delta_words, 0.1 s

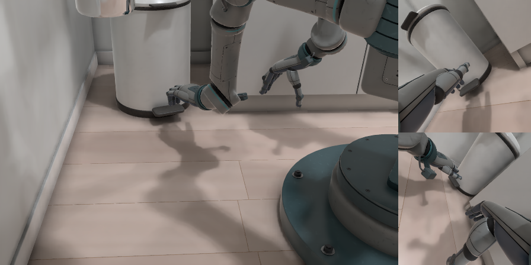R 236 527 1114, 0 100 0, -77 0 64, 93, tips 15 -10 122, 21 103 119, 4 105 123, -13 105 119, -28 101 98. L -20 583 1115, -23 91 35, 48 42 -77, 0, tips 65 -96 79, 23 -88 110, 5 -93 116, -14 -87 111, -33 -77 96. Camera 660, 1 50 86, 100 -2 0

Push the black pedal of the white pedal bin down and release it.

R right 0 L left 17 down 10 away 29 tipaway 0i500500500m500500500r500500500l500500500
